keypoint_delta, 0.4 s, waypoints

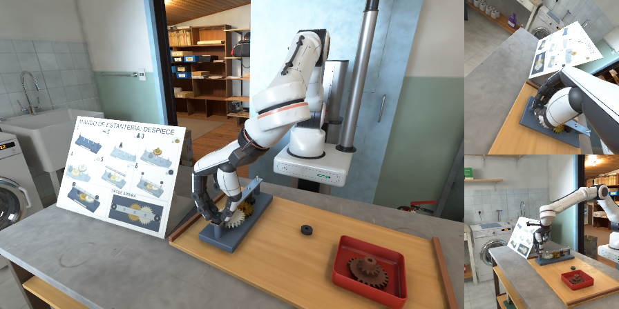R -38 342 463, 1 100 -1, -82 1 57, 18, tips 18 48 175, 34 87 177, 8 88 177, -14 59 80, -31 59 72. Base. Camera 1306, -1 38 92, 100 2 0

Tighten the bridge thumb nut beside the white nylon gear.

R500498502504500498495500501t500499500i500501500m501502500r500499500l500500501 B500500500
